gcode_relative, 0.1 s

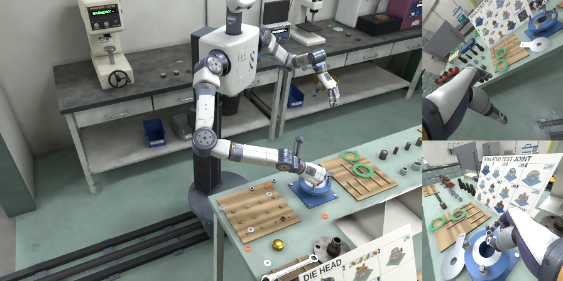R 623 -185 928, 5 68 -74, 100 0 7, 4, tips 15 33 124, 16 60 126, 7 44 66, -10 42 59, -22 40 54. L 448 263 1017, 0 0 -100, -94 34 0, 96, tips 15 12 123, 21 -106 124, 4 -106 125, -13 -107 122, -28 -104 102. Base. Camera 853 -1280 1906, -47 64 -61, 81 59 -1

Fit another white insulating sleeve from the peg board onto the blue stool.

T1 G91 G1 X9.3 Y5.0 Z2.0 A1.9 B0.9 C-1.2 S0.0
T1 M100 (thumb) 1.0 0.9 -0.3
T1 M100 (index) 0.6 -1.0 -0.2
